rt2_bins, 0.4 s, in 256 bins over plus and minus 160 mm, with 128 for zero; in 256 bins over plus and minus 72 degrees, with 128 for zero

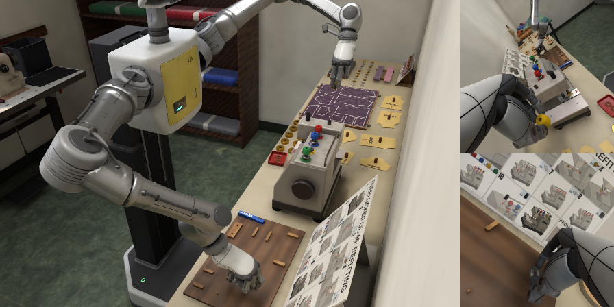R 523 -408 38, 3 0 -100, 100 1 3, 6, tips 17 36 123, 19 67 124, 7 48 69, -11 46 61. L 567 320 328, 0 0 -100, -12 99 0, 13, tips 16 -35 134, 26 -67 135, 7 -61 135, -11 -47 60. Base. Camera 804 -996 894, -38 74 -55, 90 44 -4

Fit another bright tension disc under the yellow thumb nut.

0 128 128 135 128 130 128 255 128 128 128 128 128 128 128 128 127 128 128 128 128 128 128 128 128 128 255 128 128 129 128 128 128 128 128 128 128 128 128 128 128 128
